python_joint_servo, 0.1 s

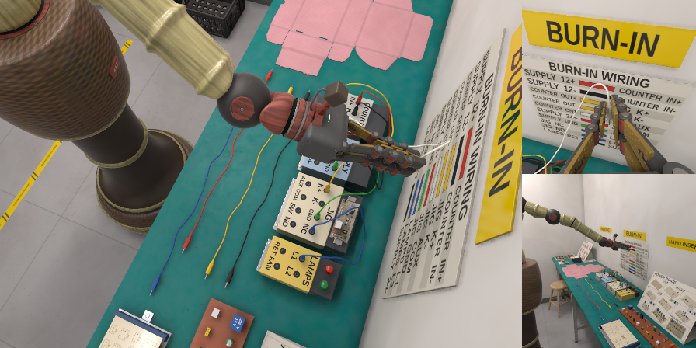R joints 26 22 78 23 131 24 31, 896 -329 386, 95 -13 -29, -9 -98 16, 10. Torso joints 403. Base. Camera 711 -587 895, -8 38 -92, 99 11 -5
arm.servo_j([0.455, 0.377, 1.368, 0.407, 2.294, 0.413, 0.541])
arm.gripper.move(0.010)
torso.move(0.403)
base.move(0.000, 0.000, 0.000)

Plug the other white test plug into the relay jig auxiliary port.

arm.servo_j([0.443, 0.573, 1.414, 0.194, 2.526, 0.503, 0.392])
arm.gripper.move(0.000)
